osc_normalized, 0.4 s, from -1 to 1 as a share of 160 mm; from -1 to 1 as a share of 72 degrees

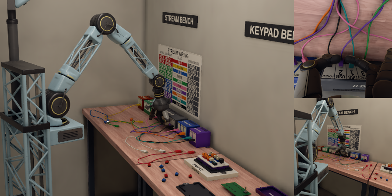R 733 -73 42, 18 -2 -98, 22 98 2, 10, tips 0 -18 158, 30 126 156, 0 15 160, -30 121 161. Base. Camera -899 -2158 818, 57 79 -23, 81 -58 1

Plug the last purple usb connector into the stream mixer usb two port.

[0.000, 0.000, 0.000, 0.000, 0.000, 0.000, 1.00, 0.000, 0.016, 0.000, 0.000, 0.000, 0.000, 0.000, -0.030, 0.001, 0.000, 0.000, 0.000, 0.000, 0.000, 0.000]
